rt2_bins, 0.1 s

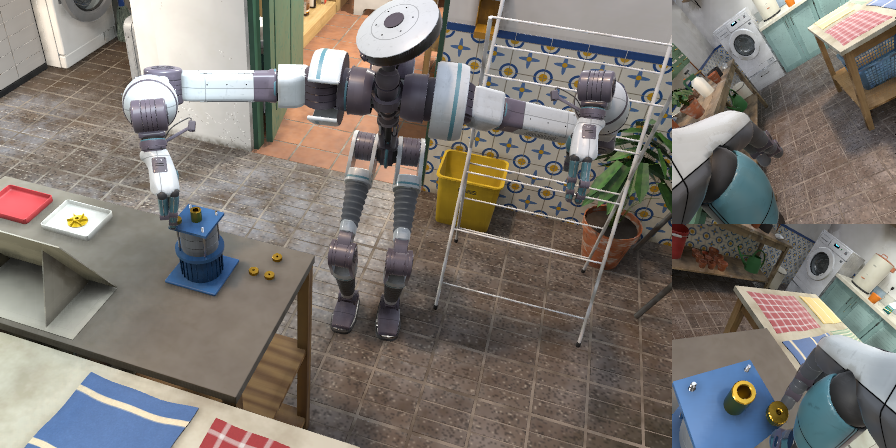R 729 -468 210, 1 0 -100, 91 41 0, 11, tips 20 39 153, 22 86 156, 8 54 93. L 415 527 259, 0 0 -100, -100 0 0, 119, tips 21 14 152, 30 -130 154, 6 -130 154. Base. Camera 1955 128 1253, -77 -11 -63, -17 98 4

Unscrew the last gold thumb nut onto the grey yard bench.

0 126 134 128 128 128 128 237 128 128 128 128 128 128 128 128 128 128 128 128 128 128 128 0 128 128 128 128 128 128 128 128 128 128 128 128
